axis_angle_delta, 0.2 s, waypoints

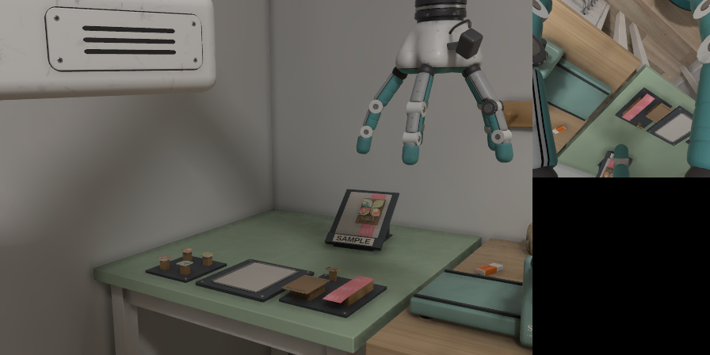R 499 -84 319, 0 0 -100, 0 100 0, 158, tips 0 -90 147, 85 -28 147, 53 73 147, -53 73 147, -85 -28 147. Base. Camera -108 -524 404, 60 78 -17, 79 -61 -2

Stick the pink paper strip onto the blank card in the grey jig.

position: 0.4 0.5 -0.1; rotation: -0.86 0.49 0.17 0.3
base: 2.5 3.5 0.1
